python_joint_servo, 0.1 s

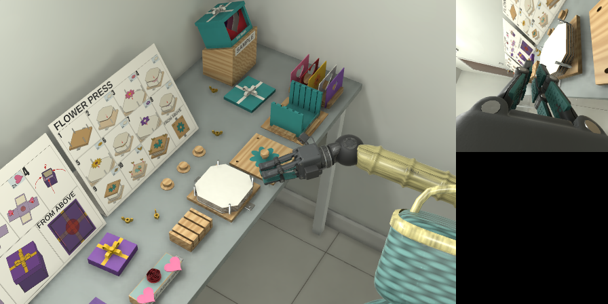R joints 41 63 134 106 144 41 14, 742 -215 895, 28 95 -14, -2 -14 -99, 12. Torso joints 540. Base. Camera -182 441 2143, 60 -35 -72, -50 -87 0
arm.servo_j([0.720, 1.098, 2.335, 1.844, 2.507, 0.723, 0.240])
arm.gripper.move(0.012)
torso.move(0.540)
base.move(0.000, 0.000, 0.000)

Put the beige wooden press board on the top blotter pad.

arm.servo_j([0.797, 1.098, 2.292, 1.817, 2.391, 0.768, 0.216])
arm.gripper.move(0.050)
